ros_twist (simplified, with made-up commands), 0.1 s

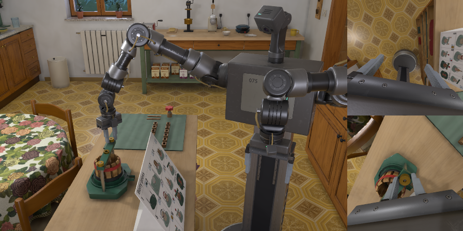R 353 -655 181, 0 0 -100, -96 29 0, 33. L 538 108 339, 0 1 -100, 0 -100 -1, 110. Base. Camera 1411 263 932, -79 -44 -42, -47 88 -2

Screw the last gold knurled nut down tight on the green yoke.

right_twist: {linear: {x: -0.004, y: 0.000, z: 0.001}, angular: {x: 0.00, y: 0.00, z: 0.59}}
right_gripper: {position: 0.033}
left_twist: {linear: {x: 0.000, y: 0.000, z: 0.000}, angular: {x: 0.00, y: 0.00, z: 0.00}}
left_gripper: {position: 0.110}
cmd_vel: {linear: {x: 0.000, y: 0.000}, angular: {z: 0.00}}
